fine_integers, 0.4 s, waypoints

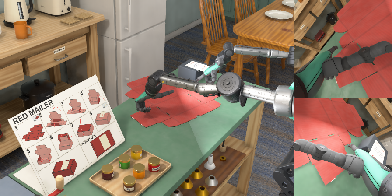R 621 -200 838, -24 -6 -97, 94 23 -24, 72, tips 122 1 32, 27 143 97, 5 33 82, -8 30 76, -19 32 77. L 714 220 845, -24 7 -97, -94 24 24, 72, tips 122 -1 31, 26 -144 97, 6 -33 83, -9 -30 78, -19 -32 73. Base. Camera -159 1433 1805, 51 -70 -50, -80 -60 1
62120,-20024,83781,-18325,-23450,2894,7217,12197,93,3159,2684,14309,9673,547,3311,8250,-848,3042,7621,-1938,3162,7688,71365,21998,84466,18239,-23567,-2982,7248,12158,-97,3121,2633,-14363,9680,566,-3326,8265,-863,-3031,7754,-1914,-3238,7261,0,0,0

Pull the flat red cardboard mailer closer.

61894,-19851,83126,-18512,-23693,2412,7204,12205,58,3174,2695,14380,9602,545,3321,8290,-879,3039,7774,-1751,3261,7238,71270,21857,83285,18428,-23798,-2321,7274,12153,-82,3119,2665,-14291,9765,565,-3333,8264,-854,-3031,7802,-1761,-3248,7288,2,6,1
